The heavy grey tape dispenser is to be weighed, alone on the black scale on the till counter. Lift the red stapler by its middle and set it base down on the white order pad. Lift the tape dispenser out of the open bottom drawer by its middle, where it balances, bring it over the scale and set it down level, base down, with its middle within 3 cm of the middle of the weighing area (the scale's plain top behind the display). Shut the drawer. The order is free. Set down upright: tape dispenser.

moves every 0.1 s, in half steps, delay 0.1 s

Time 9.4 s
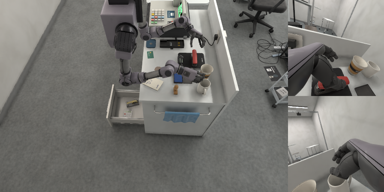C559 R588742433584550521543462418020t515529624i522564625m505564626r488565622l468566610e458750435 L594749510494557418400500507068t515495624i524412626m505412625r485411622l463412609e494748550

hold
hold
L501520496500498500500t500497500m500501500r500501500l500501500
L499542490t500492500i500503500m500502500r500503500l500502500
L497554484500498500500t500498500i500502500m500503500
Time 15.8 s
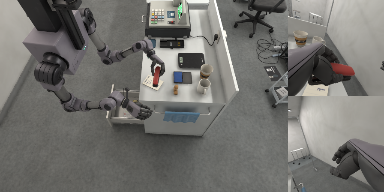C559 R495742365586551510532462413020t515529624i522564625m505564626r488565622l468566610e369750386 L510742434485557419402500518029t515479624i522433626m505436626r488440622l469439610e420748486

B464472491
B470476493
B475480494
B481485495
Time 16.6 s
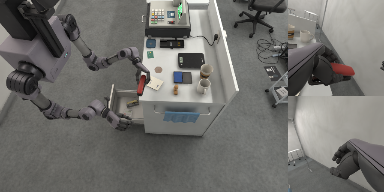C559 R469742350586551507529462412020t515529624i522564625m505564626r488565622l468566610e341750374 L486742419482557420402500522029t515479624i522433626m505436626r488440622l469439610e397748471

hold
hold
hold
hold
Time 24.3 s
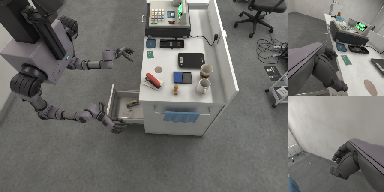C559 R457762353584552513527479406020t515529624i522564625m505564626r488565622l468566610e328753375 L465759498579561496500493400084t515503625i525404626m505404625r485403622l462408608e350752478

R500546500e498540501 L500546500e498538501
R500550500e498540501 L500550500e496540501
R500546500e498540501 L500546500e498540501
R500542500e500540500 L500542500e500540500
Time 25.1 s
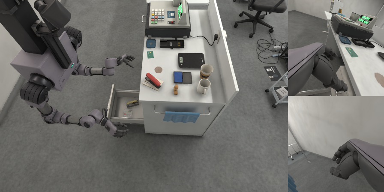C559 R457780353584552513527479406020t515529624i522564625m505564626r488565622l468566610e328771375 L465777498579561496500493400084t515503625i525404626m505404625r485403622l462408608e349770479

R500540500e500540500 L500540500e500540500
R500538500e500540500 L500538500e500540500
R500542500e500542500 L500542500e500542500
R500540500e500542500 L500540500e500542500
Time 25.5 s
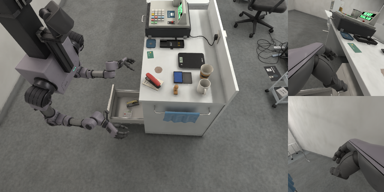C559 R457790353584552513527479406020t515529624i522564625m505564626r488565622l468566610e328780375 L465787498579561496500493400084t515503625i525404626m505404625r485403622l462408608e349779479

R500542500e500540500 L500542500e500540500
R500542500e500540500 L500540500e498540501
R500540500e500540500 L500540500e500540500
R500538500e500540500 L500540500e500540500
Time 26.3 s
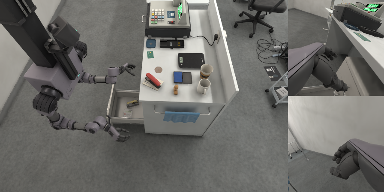C559 R457808353584552513527479406020t515529624i522564625m505564626r488565622l468566610e328798375 L465805498579561496500493400084t515503625i525404626m505404625r485403622l462408608e349796479

R500542500e500542500 L500542500e498540501
R500540500e500540500 L500540500e498540501
R500540500e500540500 L500540500e500540500
R500538500e499540498 L500538500e500540500
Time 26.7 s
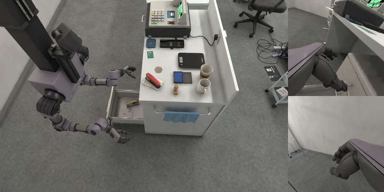C559 R457817353584552513527479406020t515529624i522564625m505564626r488565622l468566610e328806375 L465814498579561496500493400084t515503625i525404626m505404625r485403622l462408608e349805479

R500538500e500540500 L500540500e500538500
R500538500e500540500 L500540500e500540500
R500540500e500540500 L500540500e500540500
R500542500e500540500 L500540500e500540500
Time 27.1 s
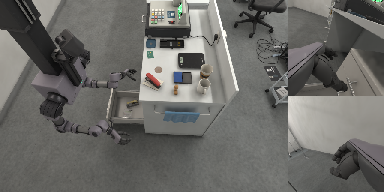C559 R457825353584552513527479406020t515529624i522564625m505564626r488565622l468566610e328815375 L465823498579561496500493400084t515503625i525404626m505404625r485403622l462408608e349814479

R500542500e500540500 L500540500e500540500
R500540500e500540500 L500540500e500540500
R500538500e500540500 L500538500e500540500
R500538500e500540500 L500538500e500540500
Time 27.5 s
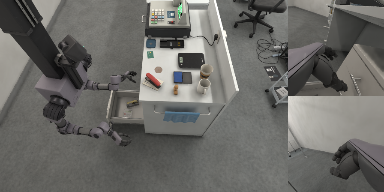C559 R457833353584552513527479406020t515529624i522564625m505564626r488565622l468566610e328824375 L465830498579561496500493400084t515503625i525404626m505404625r485403622l462408608e349823479

R500538500e500540500 L500540500e500540500
R500542500e500540500 L500542500e500540500
R500542500e500540500 L500540500e500540500
R500538500e500538500 L500538500e500538500
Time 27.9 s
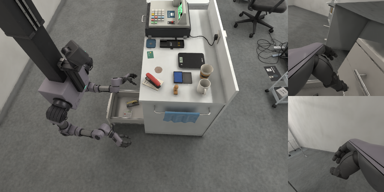C559 R457843353584552513527479406020t515529624i522564625m505564626r488565622l468566610e328833375 L465841498579561496500493400084t515503625i525404626m505404625r485403622l462408608e349832479

R500536500e500540500 L500538500e500538500
R500534500e499540498 L500534500e499540498
R500530500e499540498 L500530500e501540497
R500524500e501536497 L500526500e503536497
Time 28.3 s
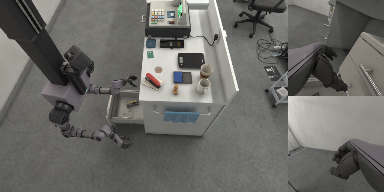C559 R457850353584552513527479406020t515529624i522564625m505564626r488565622l468566610e328841375 L465848498579561496500494400084t515503625i525404626m505404625r485403622l462408608e349840479

R500516500e500524500 L500518500e501524497
R500512500e500512500 L500510500e500512500
hold
L500502500
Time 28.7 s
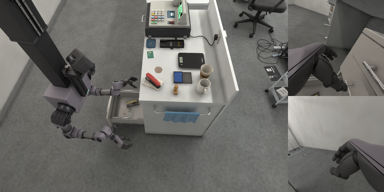C559 R457855353584552513527479406020t515529624i522564625m505564626r488565622l468566610e328847375 L465852498579561496500493400084t515503625i525404626m505404625r485403622l462408608e350846478

hold
hold
hold
L496522501500496506500
L492544501500492513500
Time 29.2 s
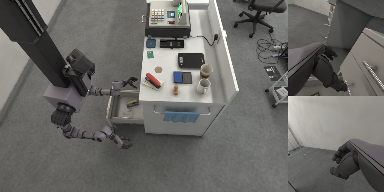C559 R457855353584552513527479406020t515529624i522564625m505564626r488565622l468566610e328847375 L465853498579561496500493400084t515503625i525404626m505404625r485403622l462408608e350846478

L485566499498488520500
L478582499498486526500
L472592499499486530500
L467590496499484530500
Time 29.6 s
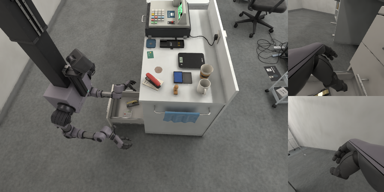C559 R457855353584552513527479406020t515529624i522564625m505564626r488565622l468566610e328847375 L461869498568574503511494401084t515503625i525404626m505404625r485403622l462408608e351846476

L460588494500484532500
L457588491501484534500
L464588493502488525500
L473594494502492518500
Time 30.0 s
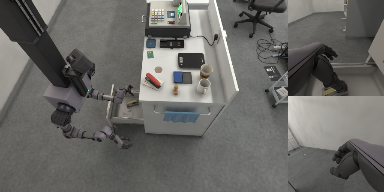C559 R457855353584552513527479406020t515529624i522564625m505564626r488565622l468566610e328847375 L451890497548587510524498403084t515503625i525404626m505404625r485403622l462408608e353847472

L485598499499496511500
L496600501
L501596502500500500500
L500590500
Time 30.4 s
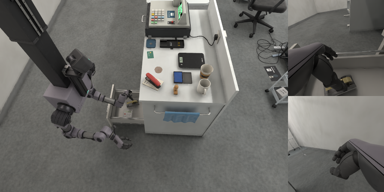C559 R457855353584552513527479406020t515529624i522564625m505564626r488565622l468566610e328847375 L448912497543590512527500404084t515503625i525404626m505404625r485403622l462408608e356848472

L499576498
L499554498
L500528500
hold
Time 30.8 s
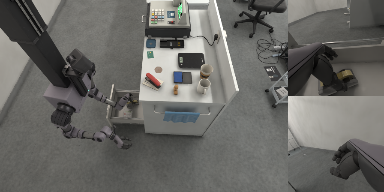C559 R457855353584552513527479406020t515529624i522564625m505564626r488565622l468566610e328847375 L448926496543589512527500404084t515503625i525404626m505404625r485403622l462408608e362849473

hold
hold
L499520498i500501500m500501500r500501500l500498499
L496542495t500496500r500503500l500499500
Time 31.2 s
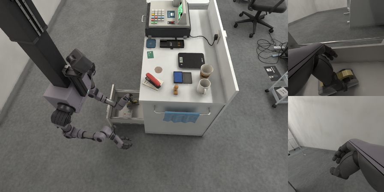C559 R457855353584552513527479406020t515529624i522564625m505564626r488565622l468566610e328847375 L448927497543590512526500404084t515503625i525404626m505404625r485404622l462408608e363849473

L496552495t500482501i499508501m500505500
L497554497499502503500t500499500i500501500m500503500l500499500
L499552498t500501500m500501500r500502500
L500548500t500497500i500502500m500502500r500502500l500502501
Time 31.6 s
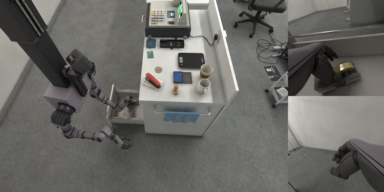C559 R457855353584552513527479406020t515529624i522564625m505564626r488565622l468566610e328847375 L448939496542590511526500403073t515495625i525408626m505407625r485406622l462407608e368850472

L500544500t500503499i500499499m500501500r500501500
L499536498t500503499i500499500r500501500
L499518498t500492500i500505500m500504500
L498506501t500501500i500501500m500501500
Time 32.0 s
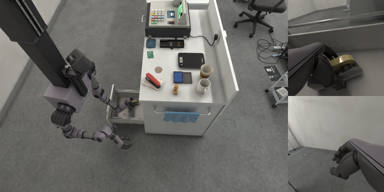C559 R457855353584552513527479406020t515529624i522564625m505564626r488565622l468566610e328847375 L448948496542590511526500403075t515498625i525407626m505408625r485408622l463409608e376850472

Lt500495500i500502500m500501500
Lt500505499i500498500m500498500
Lt500502500i500501500m500502500r500502500l500501500
Lt500499500i500503500m500505500r500505500l501504501
Lt500496500l501504501
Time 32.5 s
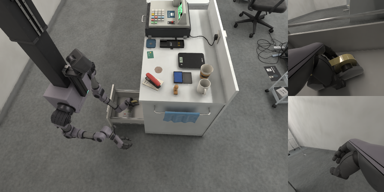C559 R457855353584552513527479406020t515529624i522564625m505564626r488565622l468566610e328847375 L448948496542590511526500403071t515496625i524409626m505410625r485409622l463410609e377850472

Lt500497500i500503500m500505500r500505500l501506500
Lt500497500i500503500m500505500r500505500l501505500
Lt500497500i500503500m500505500r500505500l501504500
Li500504500m500505500r500505500l501505500
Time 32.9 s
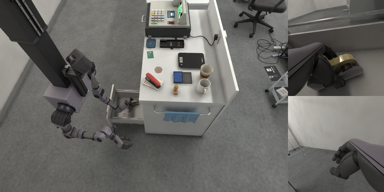C559 R457855353584552513527479406020t515529624i522564625m505564626r488565622l468566610e328847375 L448948496542590511526500403062t515492625i524413626m505417625r486415622l464417609e377850472

Lt500501500i500504500m500505500r500505500l501505500
Lt500502500i500504500m500501500r500505500l500501500
Li500504500r500505500l500499500
Li500504500m500499500r500499500
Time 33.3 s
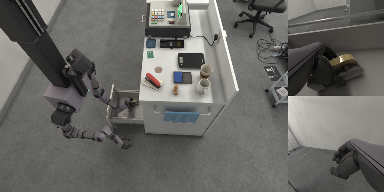C559 R457855353584552513527479406020t515529624i522564625m505564626r488565622l468566610e328847375 L447948496542590511526500403058t515493625i524418626m505421626r486421622l465421609e377850472

Li500505500r500499500
Li500505500
Lt500492499i500504499m500503499r500501500l500501500
Lt501474496i499513497m500508498r500503499
Lt503458490i498521495m500512497r500506499l500502500
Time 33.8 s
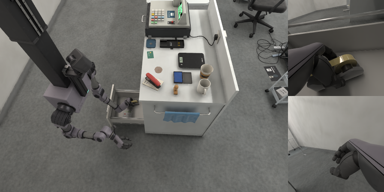C559 R457855353584552513527479406020t515529624i522564625m505564626r488565622l468566610e328847375 L448948496542590511526500403055t515491624i523422625m505421625r486420622l465420609e377850472

L501496497t504456488i498524494m500513497r500507499l500503500
L499478498t504455487i498527493m500516496
L500452500i498527493l500503500
L501424502t505454486l500503500
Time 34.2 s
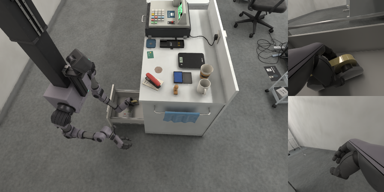C559 R457855353584552513527479406020t515529624i522564625m505564626r488565622l468566610e328847375 L448946495542590511526500403052t515489624i523423625m505422625r486421622l465421609e375850472

L501400502l500503500
L501392502
L503390501m500514497l500504500
L503390501
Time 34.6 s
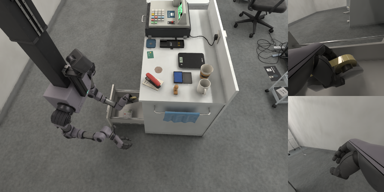C559 R457855353584552513527479406020t515529624i522564625m505564626r488565622l468566610e328847375 L447927496541590511526500403052t515490625i523423625m505423625r486422622l465422609e362849473

L503392501
L503388501
L503390501501502497500
L501390504501506497500
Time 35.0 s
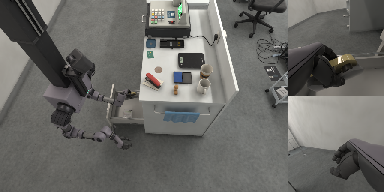C559 R457855353584552513527479406020t515529624i522564625m505564626r488565622l468566610e328847375 L447900496542590511525500403051t515490625i523423625m505423625r486422622l466423609e354847471

L501390508502510499500
L499392511500514500500
L498392513499518498500m500514496r500506499l499503500
L497394516501520497500l499503500
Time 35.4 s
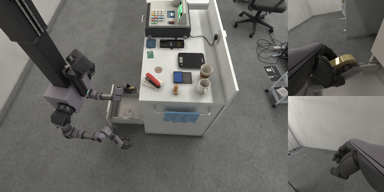C559 R457855353584552513527479406020t515529624i522564625m505564626r488565622l468566610e328847375 L447876497543590507517499401052t515490625i523424625m505423625r486422622l466423609e350846470

L495404516502520499500l499503500
L496422512500518500500l499504500
L499442509499514498500l499504500
L500468506501508497500l499504500
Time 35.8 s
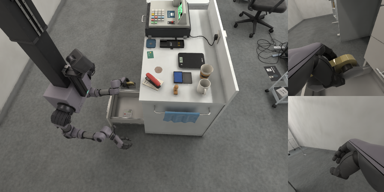C559 R457855353584552513527479406020t515529624i522564625m505564626r488565622l468566610e328847375 L445858500544590501502500400052t515490625i523424625m505423625r486422621l466423609e349846473

Ll499504500
L500498500500500500500l499504500
Ll499504500
Ll499503500 B500501500
